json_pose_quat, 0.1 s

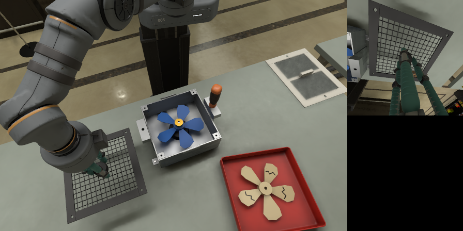R 620 -274 126, 1 0 -100, 94 -34 1, 38. Base. Camera 807 -63 687, -50 4 -86, 15 99 -4
{"arm": {"position": [0.620, -0.274, 0.126], "rotation": [0.004, 0.818, 0.575, 0.004], "gripper": 0.038}, "base": [0.000, 0.000, 0.000]}

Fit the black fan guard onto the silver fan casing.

{"arm": {"position": [0.607, -0.251, 0.172], "rotation": [0.001, 0.818, 0.576, 0.002], "gripper": 0.030}}
